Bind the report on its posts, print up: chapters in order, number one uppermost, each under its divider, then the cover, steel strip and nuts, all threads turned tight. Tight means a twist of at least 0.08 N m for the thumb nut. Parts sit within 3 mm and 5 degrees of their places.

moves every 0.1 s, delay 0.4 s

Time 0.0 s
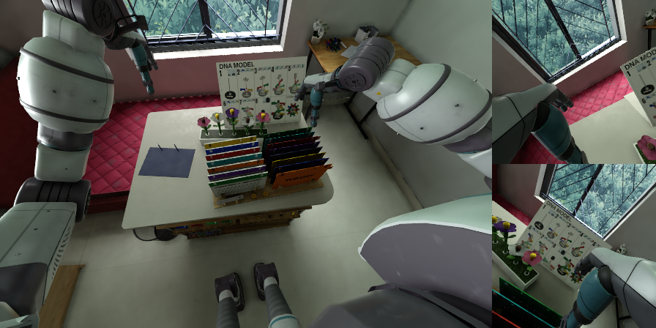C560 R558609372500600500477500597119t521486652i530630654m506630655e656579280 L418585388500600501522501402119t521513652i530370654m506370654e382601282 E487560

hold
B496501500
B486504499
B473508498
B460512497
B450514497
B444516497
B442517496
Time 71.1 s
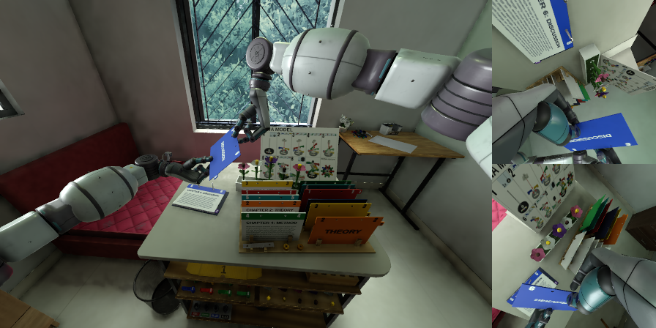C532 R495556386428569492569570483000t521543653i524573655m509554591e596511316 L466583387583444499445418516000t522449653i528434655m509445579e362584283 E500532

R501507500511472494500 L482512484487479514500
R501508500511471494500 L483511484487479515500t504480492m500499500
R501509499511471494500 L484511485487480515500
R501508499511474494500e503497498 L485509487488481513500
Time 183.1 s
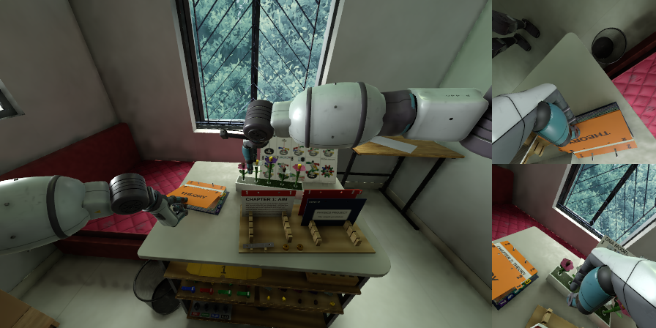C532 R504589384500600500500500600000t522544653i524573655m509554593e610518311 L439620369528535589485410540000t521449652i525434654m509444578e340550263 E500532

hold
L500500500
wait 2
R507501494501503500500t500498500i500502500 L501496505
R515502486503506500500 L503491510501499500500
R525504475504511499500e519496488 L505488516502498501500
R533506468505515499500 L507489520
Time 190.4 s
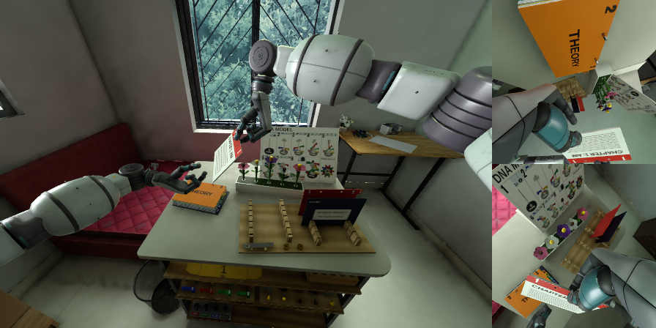C532 R494558385426567492567573489000t522548653i525566655m509556579e599518316 L456591384585448510447418523007t521461654i524422655m508446592e356584276 E500532

hold
hold
hold
hold
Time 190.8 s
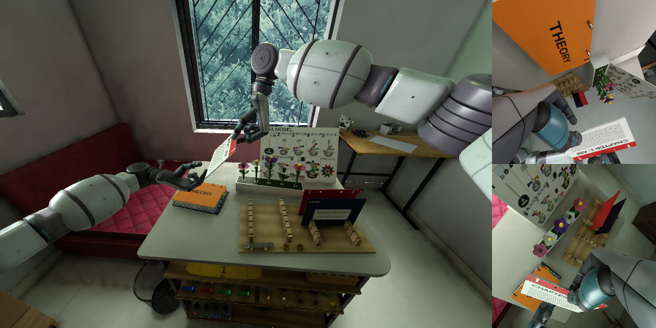C532 R492558386423563495563576481000t522548653i525566655m509556579e599520317 L457589385582443501444420521007t521461654i524422655m508446592e361587280 E500532

L503499501499501499500
L508497503499503498500e507498509
L513494504498504498500
L517492504498504498500
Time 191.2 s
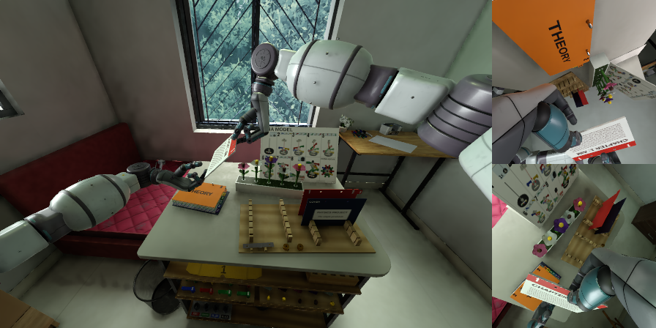C532 R492558386422563495563576481000t522548653i525566655m509556579e599520317 L457589385582443501444420521007t521461654i524422655m508446592e361587280 E500532

L516490503499503498500
L513489501
L510490500
L507493500t500497500i500501500
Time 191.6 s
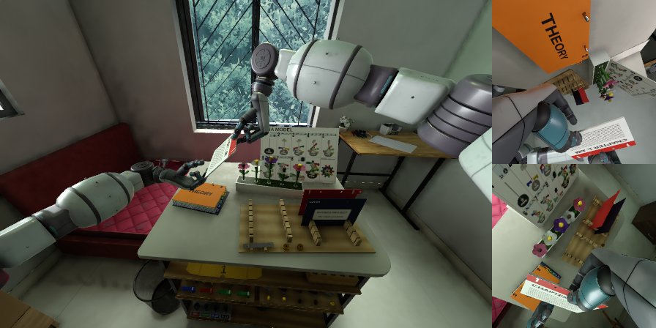C532 R492558386423563495563576481000t522548653i525566655m509556579e599520317 L460588386581441499443422525007t521461654i524422655m508446592e364586283 E500532

L503497500t500494500i500505500
Lt500494500
L500500500t500494500i500505500
Lt500494500i501505500
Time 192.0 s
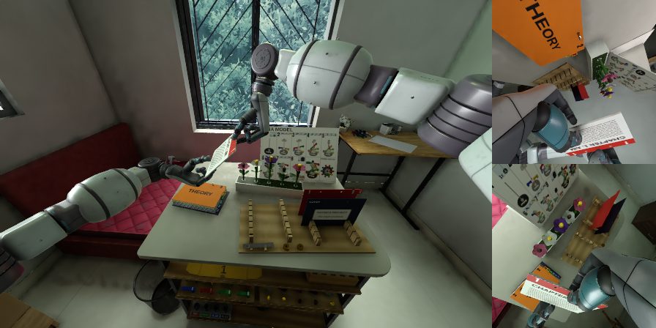C532 R492558386423563495563576481000t522548653i525566655m509556579e599520317 L466584386580440497443423527007t521461654i524422655m508446592e366586287 E500532

Lt500494499i501505500
Rt503511496i502490496 Li501505500
Rt501504499i501496499 Lt500495498i500505498
Rt499500500i500501500 Lt501487496i502513495m501500497
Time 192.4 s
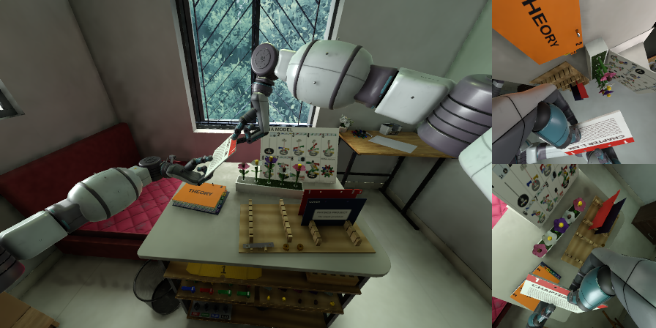C532 R492558386423563495563576481000t522548653i525566655m509556579e599520317 L467583386580440497443423527000t521455654i524427655m508446592e367586287 E500532

Rt500499500 Lt502479492i503519491m501500496
Ri500501500 Lt503478491i504521491m500500496
Rt500499500 Lm500500496
Rt500497500i499502500 Lt503480492m500500496
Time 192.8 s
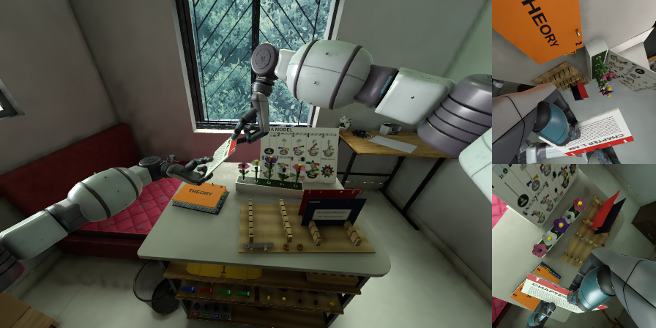C532 R492558386422563495563576481000t522547653i525567655m509556579e599520317 L467583386580440497443423527000t521451653i524431655m508446592e367586287 E500532

Rt500496500i499504499 Lm500500496
Rt500498499 Lm500500496
Ri500502500
Lm500500496
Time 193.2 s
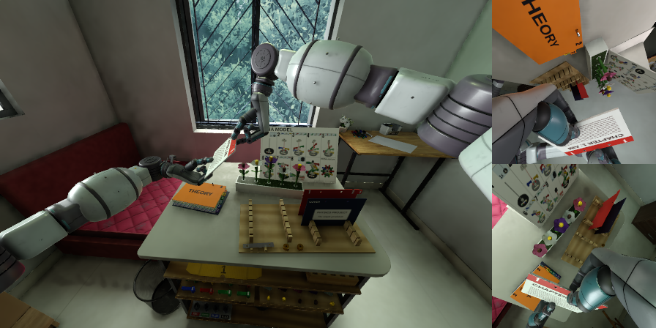C532 R492558386422563495563576481000t522546653i525569655m509556579e599520317 L467583386580440497443423527000t521449653i525431655m509446587e367586287 E500532

R504497500i500499500
R508493501t500500501 L500500499499499500500
R514489501502498499500 L497501497498497502500t503480492m500498498
R516487501503496497500 L494503495497493505500
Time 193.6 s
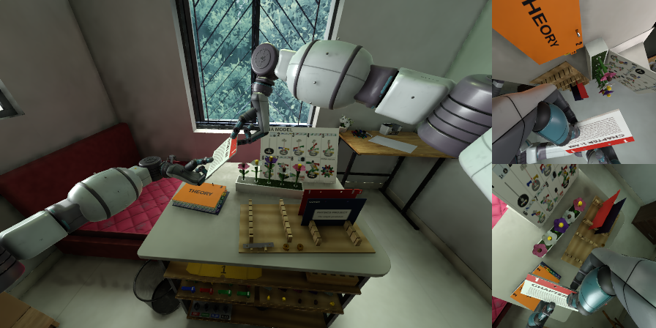C532 R492558386422563495563576481001t522543653i524573655m509556579e599520317 L467583386580440497443423527000t521449653i526431655m509446582e367586287 E500532

R514490500507491493500i500501500m500501504e502486496 L489506491494487508500
R508496499511486490500m500501506e498483497 L484509487491483511500
R503500498514481487500m500499505 L481510486489480514500
R500505498516479484500m500498508 L482511485489479515500
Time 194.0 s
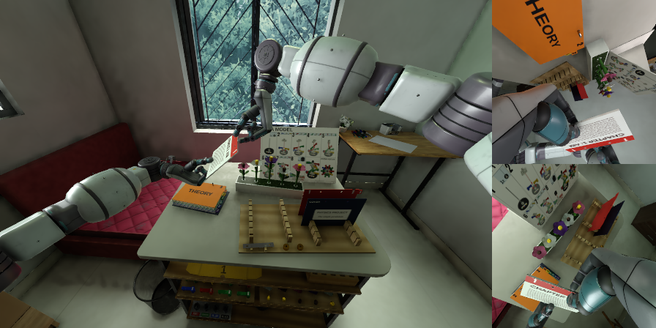C532 R496556386423563494563575483001t522543653i524572655m509556579e601519316 L467583386581441500443422527000t521449653i526431655m509445579e365586285 E500532

R500505499517478484500 L483510485489479516500
R500506499517478484500m500500506 L484511486488479516500
R500505498516480485500e499486496 L486508488489480514500
R499506497514481487500m500500502e501486495 L487508488491482513500
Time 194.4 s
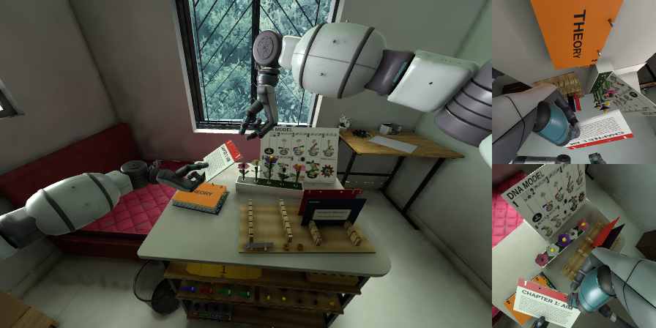C532 R501554386437577490576564512001t522543654i524573655m509555585e601511315 L460588382586459531451416523000t521449653i526431655m509444578e347574267 E500532

R499506498512482489500e503492496 L488508489491484512500
R500506499510482491500e505498497 L489507491491485511500
R500506499508482492500e507498496 L490507492491485511500t504480492
R501505499507481492500e507498496 L490507492492484511500
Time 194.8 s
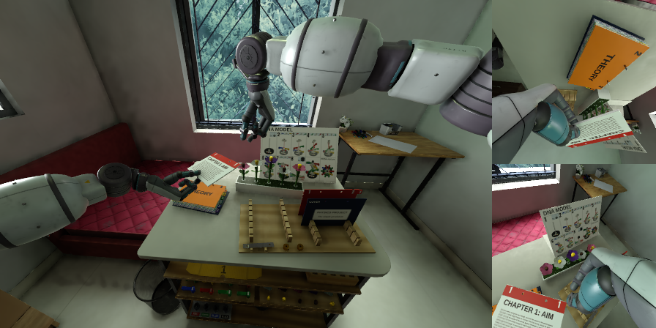C532 R502557386457590493578542546000t522543654i524573655m509555592e600508314 L454594378579481558462411524000t521449653i526431655m509444578e339562258 E500532

R501506499505479492500e509501496 L490508491491484511500
R501507499504477492500e510502496 L490509491491483512500e502498506
R501507499504474492500e512503495 L490512492491482512500e505502511
R501509499505472491500e513504495 L490516493491483512500e506503515
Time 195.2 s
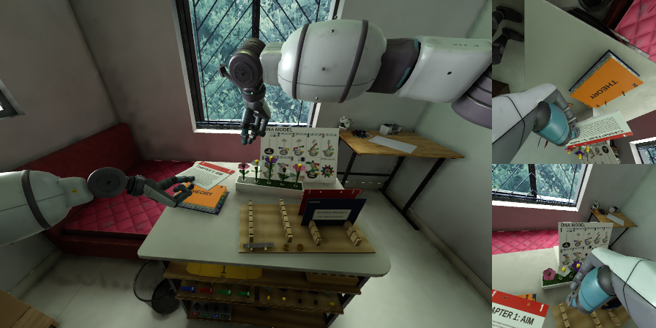C532 R502560385472596497566522572000t522543654i524573655m509554593e601505312 L448598374565502576471408527000t522449653i526431655m509444578e336551254 E500532

R502513499505473491500e514506495 L492520495493487509500
R501517498504476493500e512510497 L495526498495491506500
R500526498502483495500e510513499 L498529499
R500536499501490497500e507518502 L499528499
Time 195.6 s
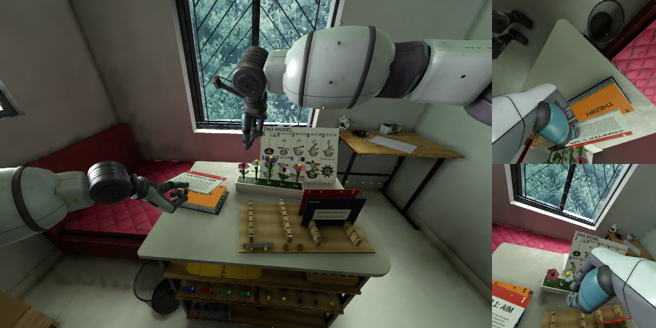C532 R503563385486599496538509592000t522543654i524573655m509554593e605505310 L442603371542521588479407532000t522449653i526431655m509444578e337548256 E500532

R500541500501495499500e503519504 L499520500
R500540500e502518504 L500512500
R500530500 L501505499
R500518500
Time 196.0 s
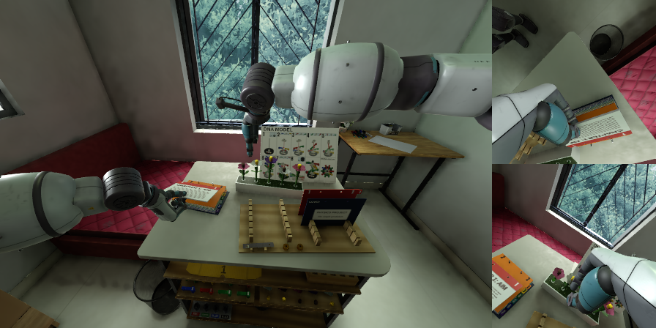C532 R504571384499600500505501600000t522543654i524573655m509554593e610509309 L439613370527531591484408536000t522449653i526431655m509444578e339551261 E500532

R500508499
hold
hold
hold
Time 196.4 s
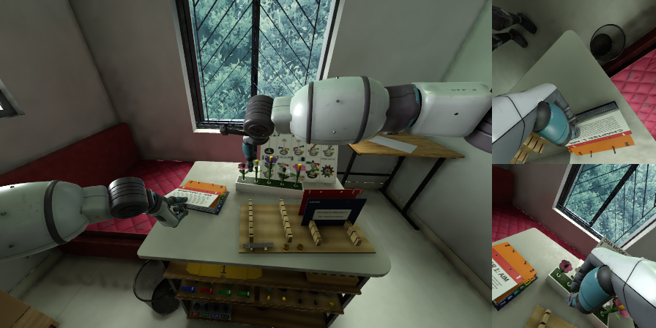C532 R504587384500600500500500600000t522543654i524573655m509554593e611517311 L439620369527531591484408536000t522449653i526431655m509444578e339553261 E500532

Lt505480492
hold
hold
R509500499500501500500t500499500i500501500 L500496505502501499500
R520501496501502500500 L501491510503502499500
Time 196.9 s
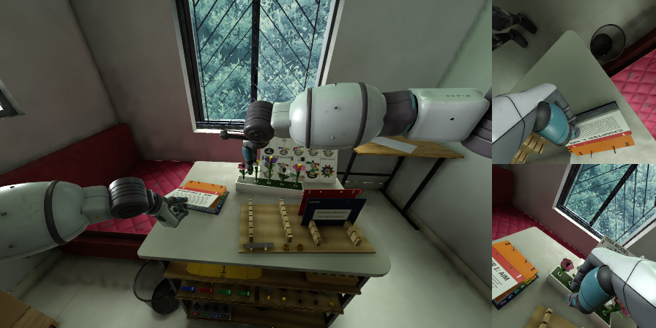C532 R504589384500600500500500600000t522543654i524573655m509554593e611518311 L439620369527531591484408536000t522449653i526431655m509444578e339553261 E500532

R535501493501503500500e526501484 L504488516503502498500
R548501491501505500500e535501477 L506488520504502498500
R556502490502506500500e541502471 L506494522
R558503489502506499500e540504469 L506501521
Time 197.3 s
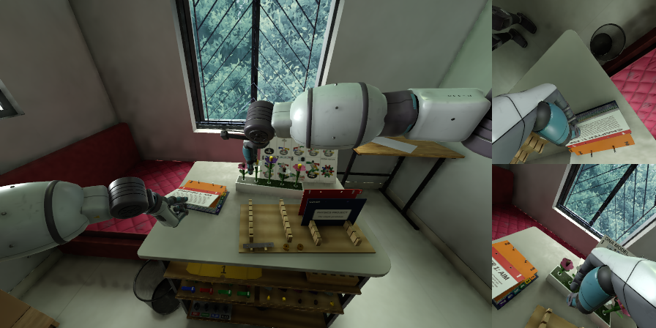C532 R506589384500600500501500600000t522543654i524573655m509554593e612518310 L440619370528530591483408535000t522449653i526432655m509444578e340553261 E500532

R558502490502506499500e540505466 L504506515
R557503490502506499500e538507465 L501509508
R557502489502506499500e538508462 L501509502
R558501488502506500500e534509461 L500509500
